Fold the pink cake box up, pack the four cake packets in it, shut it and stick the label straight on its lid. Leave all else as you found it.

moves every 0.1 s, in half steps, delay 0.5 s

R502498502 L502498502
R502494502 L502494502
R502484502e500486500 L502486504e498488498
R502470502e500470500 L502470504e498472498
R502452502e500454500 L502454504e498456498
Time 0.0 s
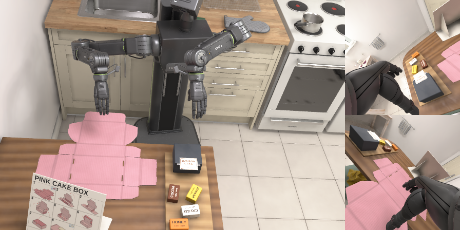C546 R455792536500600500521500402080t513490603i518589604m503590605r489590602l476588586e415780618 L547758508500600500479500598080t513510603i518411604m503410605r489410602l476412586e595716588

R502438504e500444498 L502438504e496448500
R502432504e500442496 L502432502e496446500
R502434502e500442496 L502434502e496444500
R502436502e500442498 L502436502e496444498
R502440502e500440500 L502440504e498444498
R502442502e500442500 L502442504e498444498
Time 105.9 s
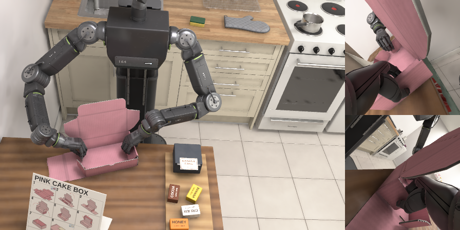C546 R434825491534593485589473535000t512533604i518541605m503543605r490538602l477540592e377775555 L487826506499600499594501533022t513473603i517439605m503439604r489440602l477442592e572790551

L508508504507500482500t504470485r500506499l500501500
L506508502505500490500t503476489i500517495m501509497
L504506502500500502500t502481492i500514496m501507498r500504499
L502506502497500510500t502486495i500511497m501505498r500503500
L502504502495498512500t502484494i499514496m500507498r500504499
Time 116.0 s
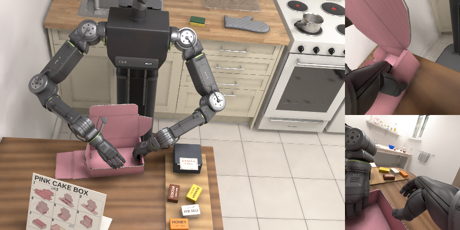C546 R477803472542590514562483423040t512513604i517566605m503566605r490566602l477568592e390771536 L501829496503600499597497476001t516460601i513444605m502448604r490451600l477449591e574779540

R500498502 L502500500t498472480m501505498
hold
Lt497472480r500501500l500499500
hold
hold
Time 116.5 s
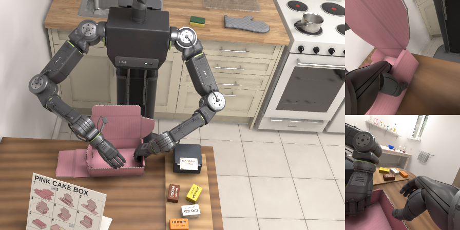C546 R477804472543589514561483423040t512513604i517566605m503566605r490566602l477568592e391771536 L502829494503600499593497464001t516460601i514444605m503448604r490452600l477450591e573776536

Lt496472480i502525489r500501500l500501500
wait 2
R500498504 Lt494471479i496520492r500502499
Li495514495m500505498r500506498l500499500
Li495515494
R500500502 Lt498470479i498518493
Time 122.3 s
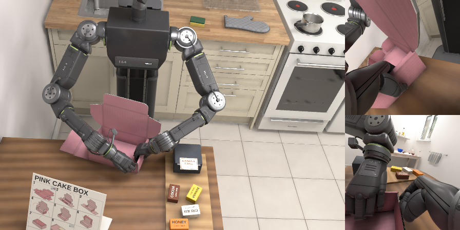C546 R491819476546585525570482431000t518537568i514541605m505537562r492534556l482532550e403780535 L502829495503600499593496463003t513462602i518445605m503446605r491449601l477449591e573775536

R500498496i501489495
R497492484500498500500
R499472478492494508500
R503454484485490513500i502491495e500466470 Lt499471480r500509496l501501500
R510448507483488515500i501494497
R516458529485488513500i500501501
R520478543i499507504
R519496547i499506503
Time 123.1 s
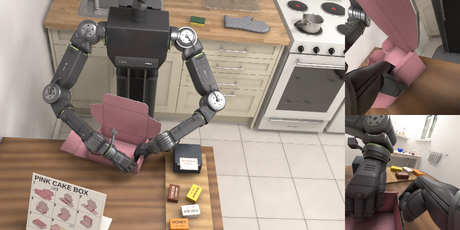C546 R491819476546585525570483431000t518537568i515540604m505537562r492534556l482532550e404780534 L502829495503600499593496463003t514462602i519445605m503446605r491448601l477449591e573775536

R514504535498498502500i499504502
Ri499503501
Ri499504501
Ri500502501
Ri500501501 Lt500471480r501510495l499501500
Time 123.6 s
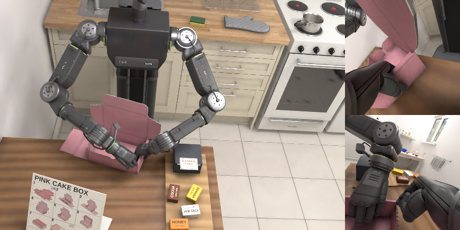C546 R493812476537591520576482437000t518537568i516532601m505537562r492534556l482532550e402775531 L502829494503600499593496463003t513462602i518445605m503446605r490448601l477449592e573776536

R500500502
R500502500i500501500
R500504494500502500500 Lr500509496l500499500
R500508492
R498512494i499501501
R498514498i499500500 Ll501501500
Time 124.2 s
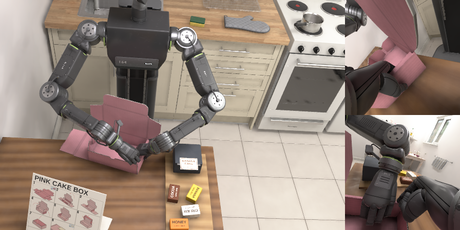C546 R495812481536591519577483439000t518537568i515539604m505537562r492534556l482532550e402776531 L502829494503600499593496463003t513462602i518445605m503446605r490448601l476449592e573776536

R498516502i500501500 L500504500e498492494
R500514502i500502501 Le500490494
R500518504i500503501 L500506500
R500516504i499505502 L500508500e500490494
R500516504
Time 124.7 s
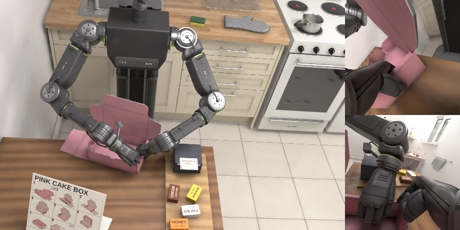C546 R495814480536591519577483438000t518537568i515538604m505537562r492534556l482532550e403777531 L502829494503600499593496463003t513462602i518445605m503446605r489448601l476448592e573776536

Ri498507502
hold
hold
Ri498508503
Ri498509503
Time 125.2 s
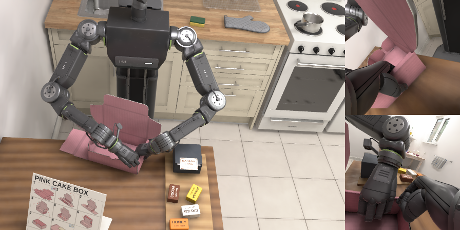C546 R494817480536591519576482438000t518537567i515536603m505537562r492534556l482532550e403777532 L502829494503600499593496463003t513462602i518446605m503446605r489449601l477449592e573774535

hold
R502498500
R500484498
R498472498i498508502
R504466494i498508502
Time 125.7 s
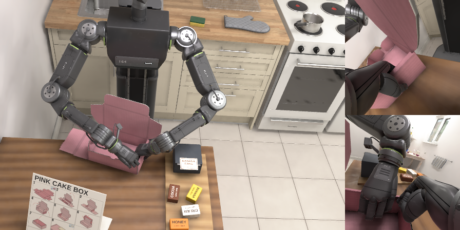C546 R494817480536591519576483438000t518537568i515537604m505537562r492534556l482532550e403778532 L502829494503600499593496463003t513462602i518446605m503446605r489449601l477449592e573773535

R512474495
Ri500502501
R508498498i500498500
R502506500i500497499
R500512502
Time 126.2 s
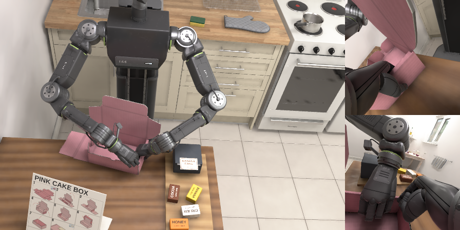C546 R494816480536591519576483438000t518537567i514540605m505537562r492534556l482532550e403777532 L502829494503600499593496464003t513462602i518446605m503447605r489449601l477449592e573773535

R500516502i500499500
R500516502
R500516502
R498520502
hold
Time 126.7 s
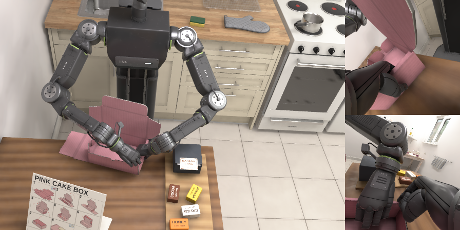C546 R496813479536591519576483438000t518537567i514540605m505537562r492534556l482532550e404776531 L502829494503600499593496464003t513462602i518445605m503447605r489449601l477449592e573773535

Ri500502501
hold
hold
Ri499503501
Lt499476486i499515495m500504499
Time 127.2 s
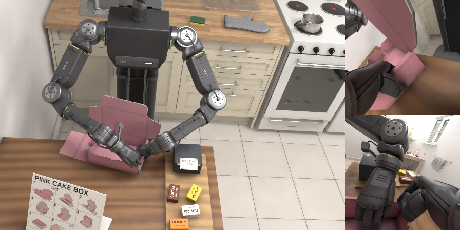C546 R496814479537591518576482438000t518537567i515539604m505537562r492534556l482532550e404777531 L502829494503600498593496464003t513462602i518445605m503447605r489449601l477449592e573773535

Lt498482490i500511496m500502499r502507497l500499500
Lt497485493i500509498m500501500r501506497
Ri499504501 Lt496488494i500508498m500499500r501505498
Lt496490495i500506498r500503499
L500506502t497491496i500505499
Ri499503501 Lt497492497r500502499
Lt497493497i500504499m501503499r500502500
Ri499504501 Lt498494498m501502499r500501500
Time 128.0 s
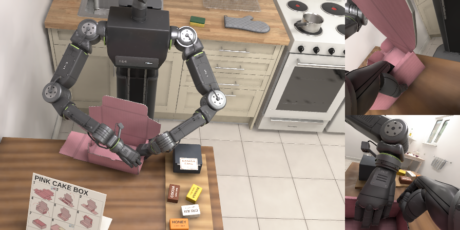C546 R496815479537591518576481438000t518537567i515539604m505537562r492534556l482532550e404777531 L502830494503600498593496464004t512463602i518445605m503446605r490449600l477449592e573773534

Ri498505501
Lt499494498m500501500r501502499
hold
Ri498506502 Lt500494498
Lr500501500
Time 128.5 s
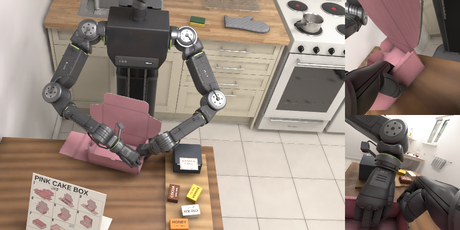C546 R496815479537591518576481438000t518537568i515539604m505537562r492534556l482532550e404777531 L502830494503600498593496464006t511463603i518445605m503445605r490449601l477448592e573773535

Lt501493498i500503500
hold
hold
Ri498506502
hold
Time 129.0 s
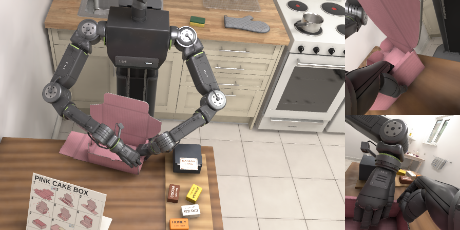C546 R496815479537591518576481438000t518537568i515539604m505537562r492534556l482532550e404777531 L502830494504600498593496464006t510464603i518445605m503446605r490449601l477448592e573773535

Lt502493497i500504499m500500499r500502499
hold
Lt501497499i500502500m499500500r500501500
R496518502i498507502 Lt499500500i500499500m500500501r500500501
R496520502 Lt499501500m500499500r500499500l500499500
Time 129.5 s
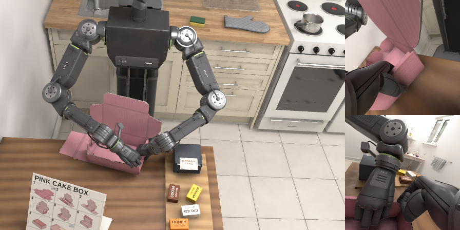C546 R496815479537591518576481438000t518537567i515539604m505537562r492534556l482532550e404777531 L502830494504600498593496464006t511464603i518444606m503446605r490448601l477448592e573773535

Lt500502500i500498500m501498500r500498500l500498500
R496520502 Lm500498500l500498500
Lt500501500l500498500
R496522502 Lm500501500
Lm500502500r500501500
Lm500504500r500503500
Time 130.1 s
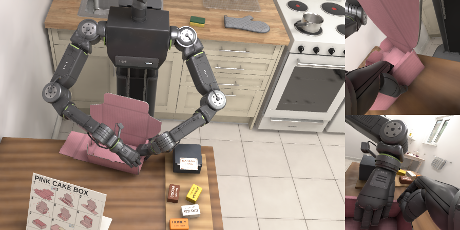C546 R496815479537591518576481438000t518537567i514540604m505537562r492534556l482532550e404777531 L502830494504600498593496464008t511465603i518443606m503445605r490448602l477448592e573773535

Lm500503500
hold
Li500502500
Ri498505501 Li500503500
Li500503500m500502500r500501499
Ri499504501 Li500502500
Ri498507502 Li500502500m500502499
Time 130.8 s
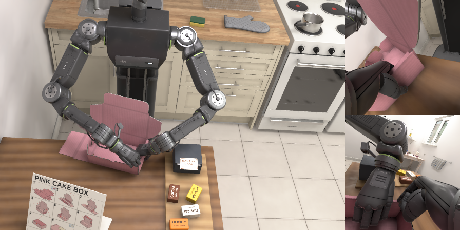C546 R496815479537591518576481438000t518537567i514541605m505537562r492534556l482532550e404777531 L502830495504600498593496463010t511466603i518442606m503446606r490448602l477446592e573773535

hold
Ri498506502 Li500502499
R496522502i499504501
Ri499503501 Li500502499
Ri499504501 L500500500500498500500
L500496504502492502500
Ri499503501 L502494508502484504500
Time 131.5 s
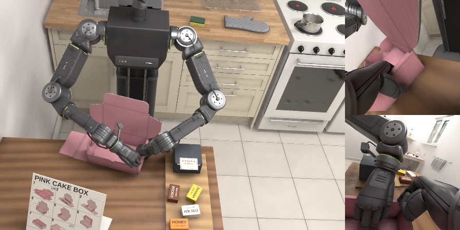C546 R496815479537591518576481438000t518537567i514542605m505537562r492534556l482532550e404777531 L502830495504600498593496463008t511467603i518445606m503447605r490449601l477446592e573773535

L501490512502478506500i499502500m501501500
L501490512502476506500
hold
Ri499503501 Lr500501500
Ri499502501 L500500502t501498499i501499500
Lt502502501i500504500m499504500r500498501l500503500
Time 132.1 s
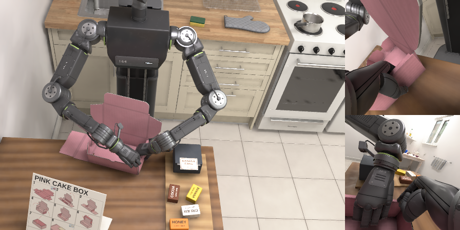C546 R496815479537591518576481438000t518537567i515541605m505537562r492534556l482532550e404777531 L502830495503600499594497467008t511467604i518446605m503447605r490449601l477446592e574773535

Lt502503501i500506500m499505500l500505500
Ri499501500 Lm499500500l500505500
Lt502492497i499505498m500503498r500501500l500505500
Lt503477490i499512495m501506497r500503499l500502499
Lt505466480i499519490m501510495r500504499l501503499
R496516502i499500500 Lt505466479i499520490m501511495r500504499l501504499
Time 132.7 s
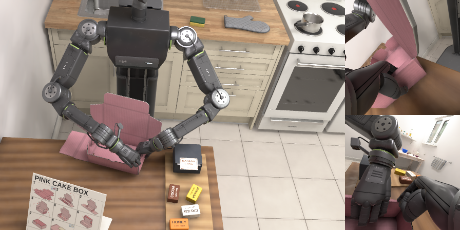C546 R496815479537591518576481438000t518537567i514541605m505537562r492534556l482532550e404777531 L502829497500600500597500477008t511468604i518447606m504448605r490447601l477446592e577774538

R492494500i499500500 Li500521490l501504499
R484472499i499499500 Lr500504499
R462458506498498504500i500497499
R437452518494494506500i500499500
R408460537487490509500i500499500
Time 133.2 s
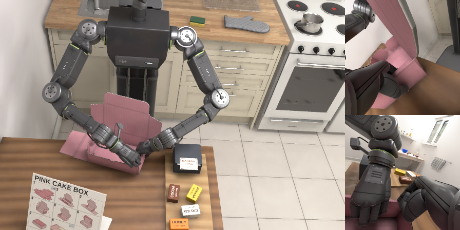C546 R496815479537591518576481438000t518537567i514541605m505537562r492534556l482532550e404777531 L502829497500600500597500477004t513467603i517450605m503449605r490448601l477450592e577774538

R387470546485488509500
R377478551485486511500e397458556 Li501522489l500501500
R373482553485486511500
R373480553485486511500
R383482551485488511500
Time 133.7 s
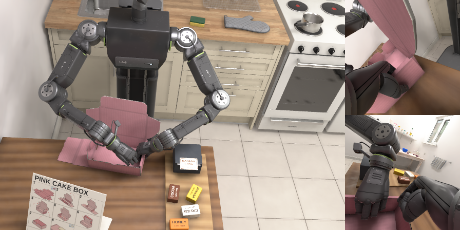C546 R492811479536592518577482438000t518537567i514540605m505537562r492534556l482532550e399775532 L502829496500600500597500477003t513466603i515450605m504450605r489451601l477452591e578774538

R418486537490490507500
R455492521
hold
hold
hold
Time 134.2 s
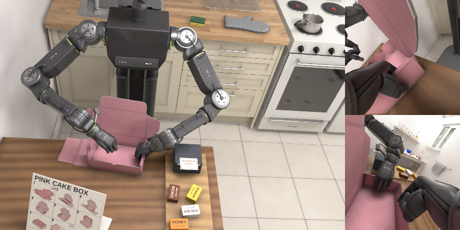C546 R467805488527596510583482447000t518537567i514540605m505537562r492534556l482532550e379767544 L502829497500600500597500477003t514466603i519450605m504451605r489451601l477453591e578774538

Lt502467480i497521490r501502499l500501500
hold
hold
hold
hold
